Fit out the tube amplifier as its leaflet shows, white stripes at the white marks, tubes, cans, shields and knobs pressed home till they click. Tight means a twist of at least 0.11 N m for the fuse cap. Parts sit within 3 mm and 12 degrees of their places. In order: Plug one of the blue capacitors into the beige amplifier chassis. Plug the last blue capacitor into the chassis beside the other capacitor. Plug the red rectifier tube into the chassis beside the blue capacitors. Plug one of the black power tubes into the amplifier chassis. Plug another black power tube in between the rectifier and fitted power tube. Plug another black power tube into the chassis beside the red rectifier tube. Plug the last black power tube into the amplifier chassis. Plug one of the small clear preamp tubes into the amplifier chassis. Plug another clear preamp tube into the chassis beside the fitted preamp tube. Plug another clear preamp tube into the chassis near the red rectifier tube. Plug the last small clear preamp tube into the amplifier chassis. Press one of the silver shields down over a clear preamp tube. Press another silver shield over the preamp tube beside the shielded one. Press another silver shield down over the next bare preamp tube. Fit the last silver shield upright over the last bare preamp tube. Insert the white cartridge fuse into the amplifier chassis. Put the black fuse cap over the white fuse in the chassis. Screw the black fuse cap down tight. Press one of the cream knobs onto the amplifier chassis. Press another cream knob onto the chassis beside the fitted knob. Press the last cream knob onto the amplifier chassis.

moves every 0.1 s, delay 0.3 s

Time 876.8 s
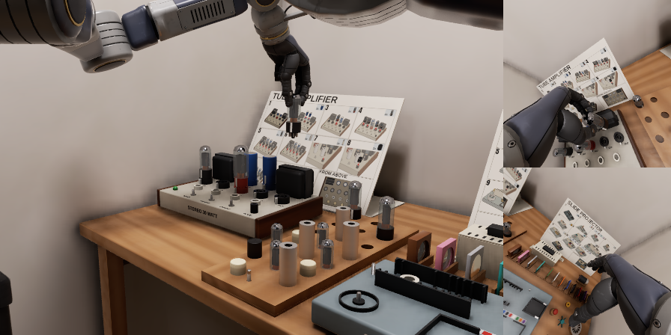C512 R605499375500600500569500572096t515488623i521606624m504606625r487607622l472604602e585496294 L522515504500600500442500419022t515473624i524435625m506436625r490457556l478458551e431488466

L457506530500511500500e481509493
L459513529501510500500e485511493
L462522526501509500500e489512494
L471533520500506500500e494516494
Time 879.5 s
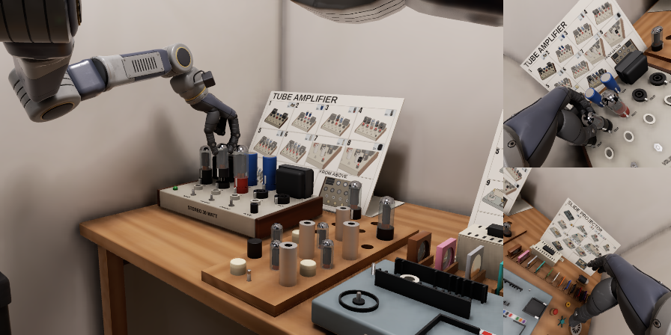C512 R605499375500600500569500572096t515488623i521606624m504606625r487607622l472604602e585496294 L487547530501600501420501440022t516473624i524435625m506436625r490457556l478458551e416508457

hold
L499502499t502477493i498512497m499511496r500500501l501500501
L499505499t504467487i497517494m499516493
L499508499t504465485i497518493m499517492
L500509499t504465485i497519493r500499500
L500511498r500499499l500500499
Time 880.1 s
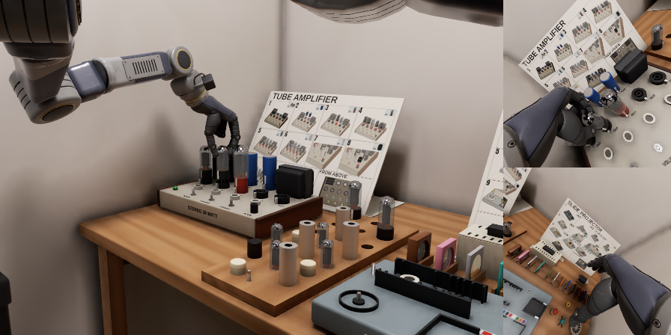C512 R605499375500600500569500572096t515488623i521606624m504606625r487607622l472604602e585496294 L487548530501600501420501440021t516472624i524436626m506437625r490458556l478458551e416508456

L499514498
L499515499
Le500502499
hold
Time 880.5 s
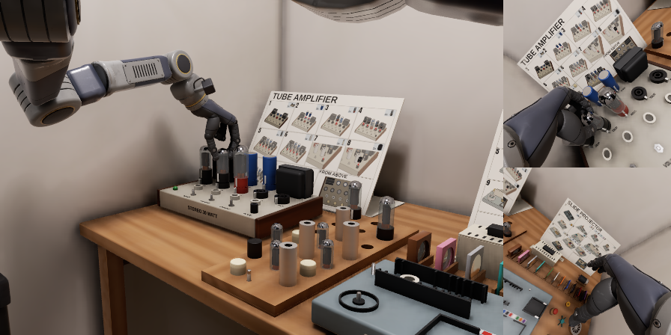C512 R605499375500600500569500572096t515488623i521606624m504606625r487607622l472604602e585496294 L487550530501600502420502440020t515471624i524436625m505437625r490457556l478458551e416510456

hold
L499507499
L499502499
L499498499
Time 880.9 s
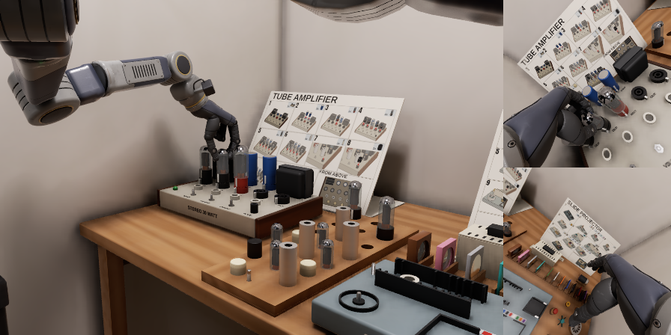C512 R605499375500600500569500573096t515488623i521606624m504606625r487607622l472604602e585496294 L487550530502600502420503440020t515472624i524436625m505438625r490457556l478458551e416509456

L499494499
hold
hold
hold
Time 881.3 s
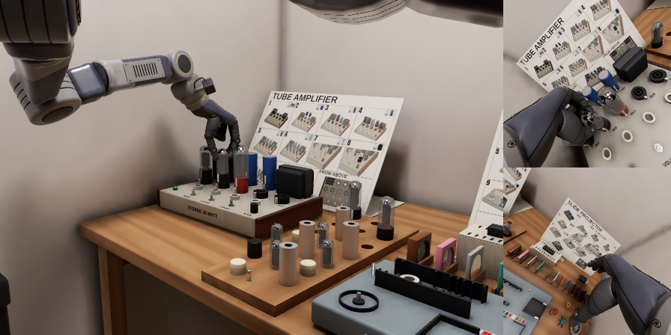C512 R605499376500600500569500573096t515488623i521606624m504606625r487607622l472604602e585496294 L487550530501600501420501440020t516472624i524436625m505438625r490457556l478458551e416508456

hold
Lt502473490i498514495m500513494
Lt501491498i499505499m500505499
Lt500501500i500499500m500499500
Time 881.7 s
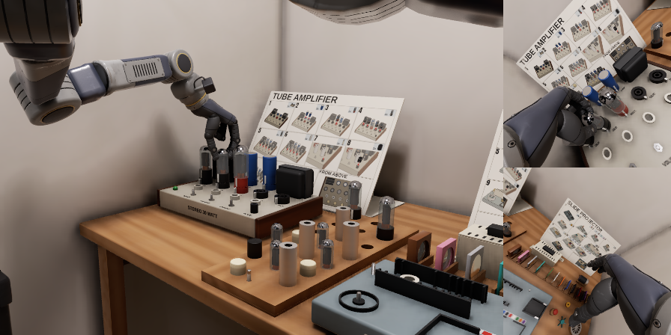C512 R605499375500600500569500572096t515488623i521606624m504606625r487607622l472604602e585496294 L487549530501600501420501440020t516472624i524436625m505437625r490457556l478458551e416508456

Lt500502500i500498500m500498500
L500496498t500503499i500497499m500497499
Lt500503500i500496500m500496500
Lt500505500i500494500m501493500r500502503l500502504
Lt499503500i500496500r500501503l500501503
Lr500502507l501502506
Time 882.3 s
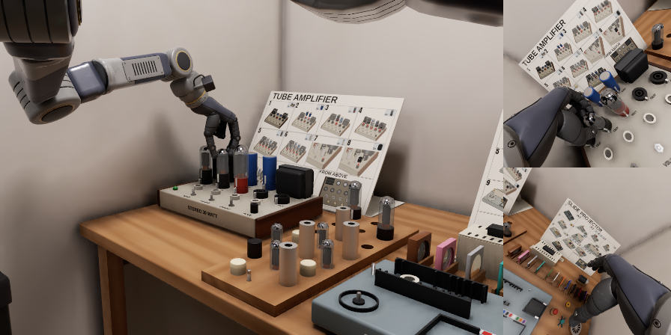C512 R605499375500600500569500572096t515488623i521606624m504606625r487607622l472604602e585496294 L487548530501600501420502440027t516475624i524433625m505435625r490457556l478458551e416508456

Lr500501504l501500503
L499498499l500500503
L499491499r500500502l500500502
L502483498499499501500t500501500i500498500m500498500r500500502
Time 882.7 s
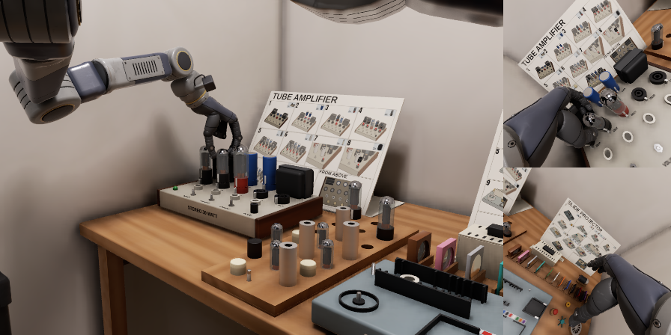C512 R605499375500600500569500573096t515488623i521606624m504606625r487607622l472604602e585496294 L487548530501600501420501440035t515479624i524428625m506428625r490459561l478460555e416508456

L510477494r500500502
L520474489500498500500i500499500r500500502l501500501e505486508
L532479484500496500500e510488508
L542488479500495500500e518494508
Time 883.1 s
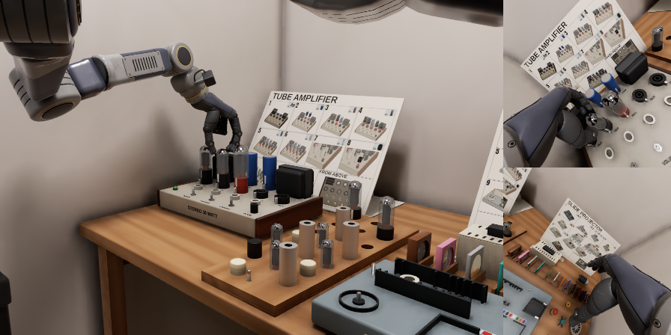C512 R605499375500600500569500572096t515488623i521606624m504606625r487607622l472604602e585496294 L488543530500600500421500439037t515479624i524427625m506427625r490459564l478460558e417505458

L547494476500494500500r500501501l500501501e523496508
L548498476500494500500e525495508
L548499476500494500500
L547499476500493500500
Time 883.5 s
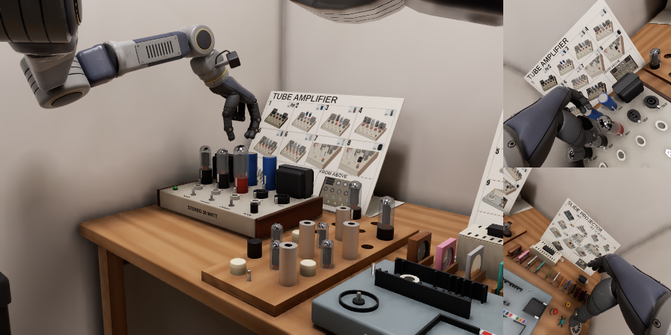C512 R605499375500600500569500572096t515488623i521606624m504606625r487607622l472604602e585496294 L504536522500600500424500434038t515479624i524427625m506426625r490459565l479460559e423501461

L547499476500493500500
L547500476500493500500e539493504
L547501476501493499500e541492502
L547503477501493499500e543495498
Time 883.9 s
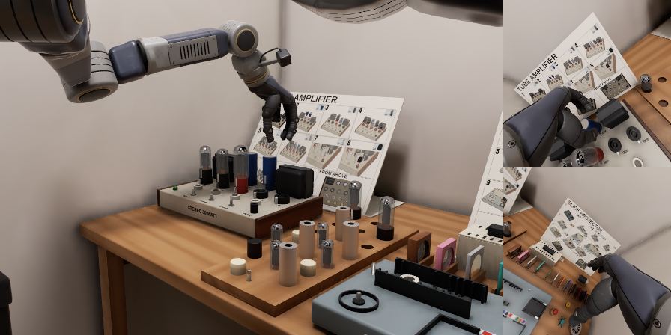C512 R605499375500600500569500572096t515488623i521606624m504606625r487607622l472604602e585496294 L525536512500600500432500427038t515480624i524427625m506426625r490460566l479461560e437500464

L545509477500494500500e544499494
L542517479500495500500e543501491
L532525484500496500500
L520530489500497500500
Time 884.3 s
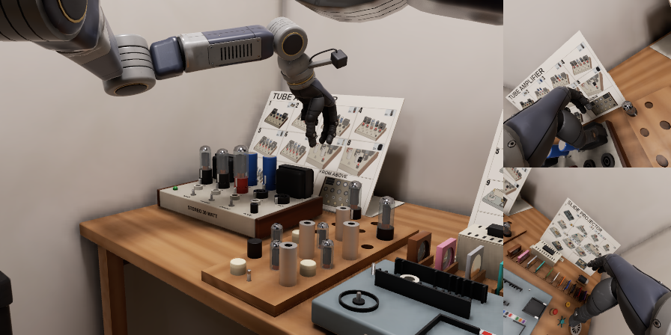C512 R605499375500600500569500572096t515488623i521606624m504606625r487607622l472604602e585496294 L547537501500600500440500420038t515480624i524427625m506426625r490460566l479461560e456497463

L510525494
L503518497
L499509499
hold
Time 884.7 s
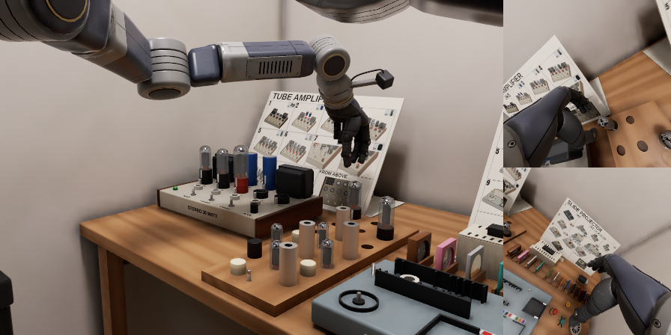C512 R605499375500600500569500572096t515488623i521606624m504606625r487607622l472604602e585496294 L560549495499600500444499417038t515480624i524427625m506426625r490460566l479461560e467501459

hold
hold
hold
hold
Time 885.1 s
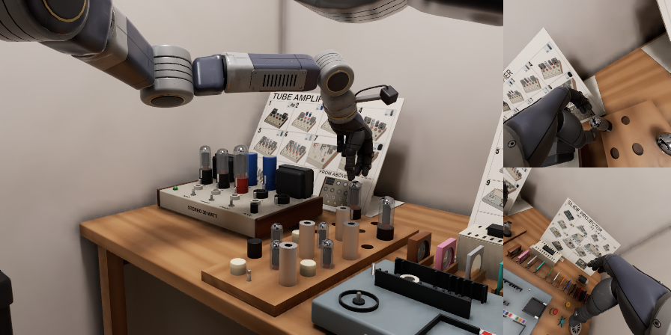C512 R605499375500600500569500572096t515488623i521606624m504606625r487607622l472604602e585496294 L560552495500600500444500417038t515480624i524427625m506426625r490460566l479461560e467502459

L498499500
hold
L498500500
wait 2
L498508500
L498517500
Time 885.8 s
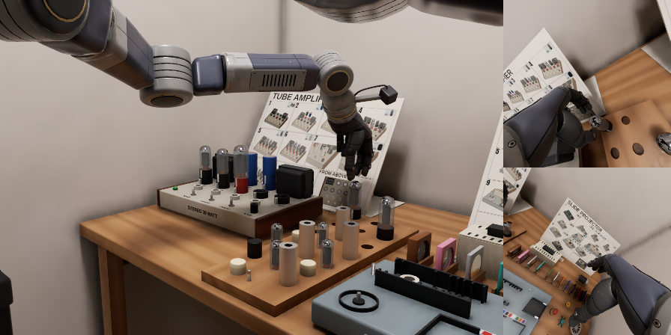C512 R605499375500600500569500572096t515488623i521606624m504606625r487607622l472604602e585496294 L560552495500600500444500417038t515480624i524427625m506426625r490460566l479461560e467502459

L499518499
L499514499
L498507500
L498502500
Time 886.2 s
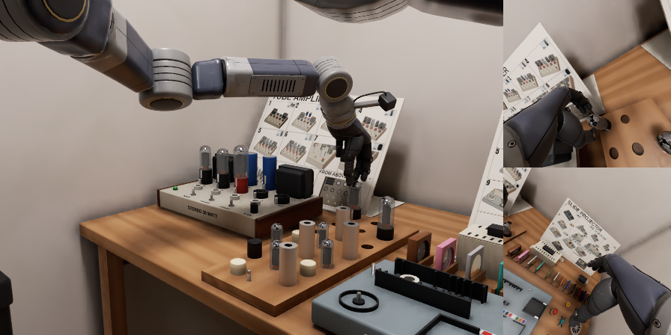C512 R605499375500600500569500572096t515488623i521606624m504606625r487607622l472604602e585496294 L560557495500600500444500417038t515480624i524427625m506426625r490460566l479461560e467505458

hold
Lt500497500i500504500m500505499
Lt500496500m500505499
Li500504500m500505500
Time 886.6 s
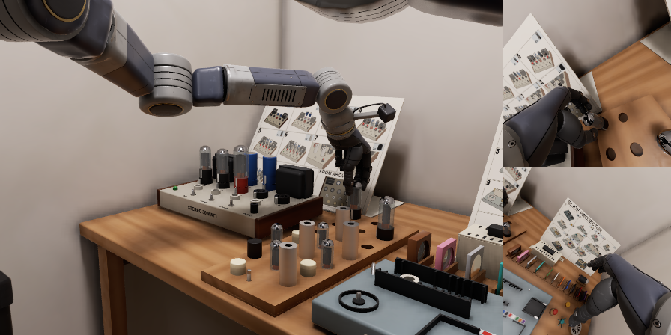C512 R605499375500600500569500572096t515488623i521606624m504606625r487607622l472604602e585496294 L560560495500600500444500417038t515480624i524427625m506426625r490460566l479461560e467506457

Lt500497500i500504500m501504500
Lt500497500i500504500m501504500
Li500504500m500505500
Lt500497500i500504500m500504500
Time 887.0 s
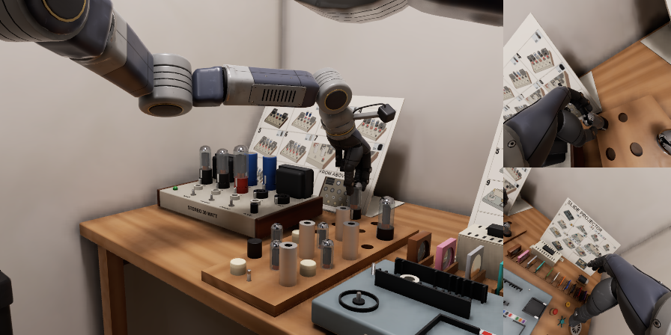C512 R605499375500600500569500572096t515488623i521606624m504606625r487607622l472604602e585496294 L560560495500600500444500417029t515476624i524432625m506432625r490460566l479461560e467506457

Lt500502500i500505500m500504500
Lt500498500i499501500m500501500
Lt501492499i499502499m500502499r500499498l500500498
Lt501486497i499503499m500503498r500500497l501500497
